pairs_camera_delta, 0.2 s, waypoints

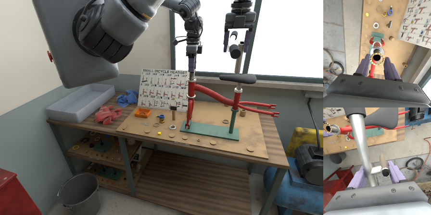R 282 -226 673, 6 86 50, 94 11 -31, 61. L 160 -206 921, 5 86 50, 32 -49 81, 41. Base. Camera 698, -6 -86 -50

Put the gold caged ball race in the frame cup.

R: position x=+0 y=-2 z=+0 rotation rx=+0.1 ry=-0.1 rz=+0.3 grip=-10 | L: position x=+1 y=+13 z=+8 rotation rx=+0.0 ry=+0.3 rz=-0.4 grip=-10 | base forward=+0 left=+0 turn_left=+0.0
